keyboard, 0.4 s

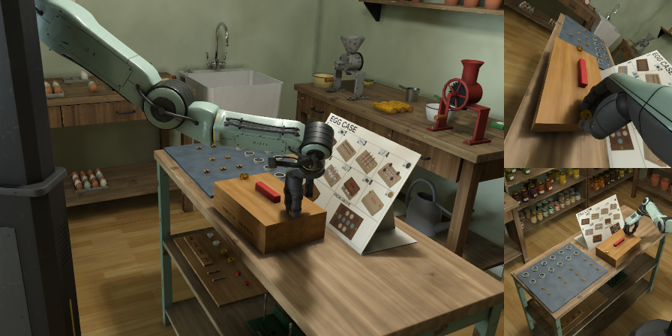R 133 568 1147, 0 100 0, -4 0 100, 17, tips 20 38 148, 32 74 150, 8 75 149, -13 48 74. Base. Camera 674, 1 37 93, 100 -4 0

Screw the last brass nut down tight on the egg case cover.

> a1 e21 x15 thumb 0 2 -1 index -1 -1 0 middle 0 -1 0 ring 0 1 -4
